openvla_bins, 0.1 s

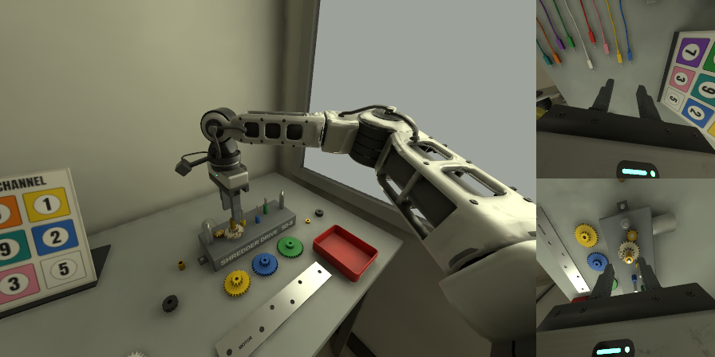R -93 79 449, 0 89 46, -61 -37 70, 42. L -479 178 157, -1 89 46, -24 -45 86, 40. Base. Camera 413, 0 -88 -47

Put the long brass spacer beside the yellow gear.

128 135 133 128 128 128 97 128 128 128 128 128 128 94 128 128 128
